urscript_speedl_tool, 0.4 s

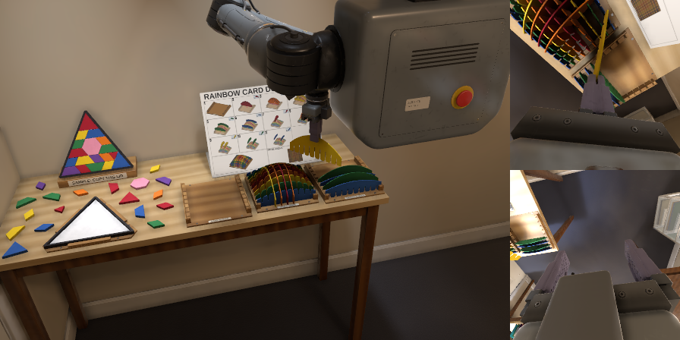R 630 429 1426, 0 100 0, 97 0 23, 94. L 166 662 1247, 0 100 0, 61 0 79, 2. Base. Camera 840, -2 53 85, 100 4 0

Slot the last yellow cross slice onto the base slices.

speedl(in_tool([0.000, 0.000, 0.000, 0.00, 0.00, 0.00]), a=5) # right
rq_move(0) # right
speedl(in_tool([0.094, -0.122, 0.000, -0.01, 0.00, 1.33]), a=5) # left
rq_move(255) # left
set_base([0.000, 0.000, 0.000])
